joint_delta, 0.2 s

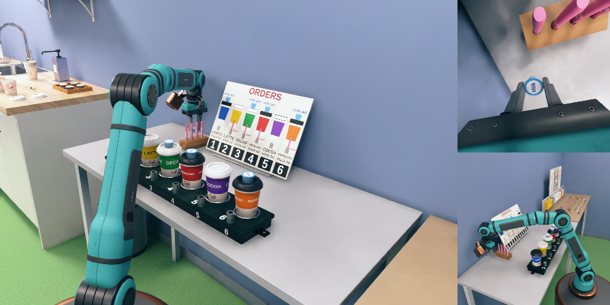R joints -53 21 79 0 80 -54, 543 649 49, 1 0 -100, -95 -30 -1, 36. Base. Camera 60 -871 572, 37 85 -37, 92 -39 2

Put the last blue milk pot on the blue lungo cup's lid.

R490462500500540572496 B500500500
